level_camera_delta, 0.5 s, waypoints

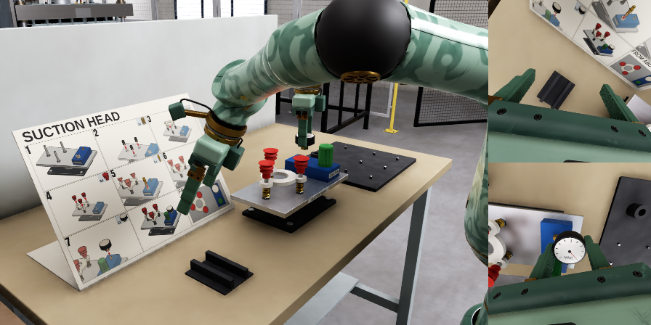R 155 341 1085, 1 100 0, 34 0 94, 48. L -84 329 728, -38 92 11, 28 0 96, 110. Base. Camera 482, 0 35 94, 100 0 0

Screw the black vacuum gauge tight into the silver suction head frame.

R486500477500500501490 B500500500
